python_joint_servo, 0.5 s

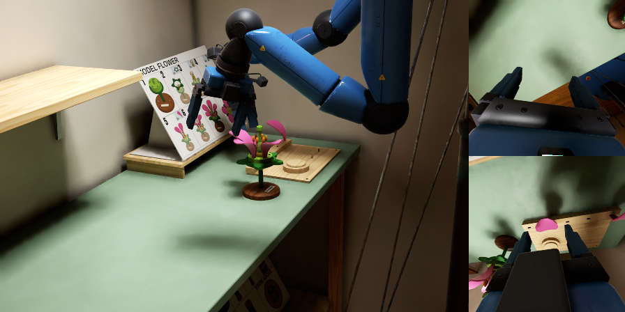R joints 3 35 46 2 -93 -3, 578 -236 111, -20 4 -98, 0 -100 -4, 70. L joints 9 -9 135 0 -106 125, 413 266 278, 34 5 -94, -68 -68 -28, 94. Torso joints 839. Base. Camera -217 1380 665, 44 -83 -34, -89 -45 -4
right.servo_j([0.054, 0.604, 0.805, 0.028, -1.615, -0.055])
right.gripper.move(0.070)
left.servo_j([0.153, -0.153, 2.354, 0.004, -1.852, 2.174])
left.gripper.move(0.094)
torso.move(0.839)
base.move(0.000, 0.000, 0.000)

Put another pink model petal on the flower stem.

right.servo_j([0.050, 0.613, 0.720, 0.029, -1.539, -0.054])
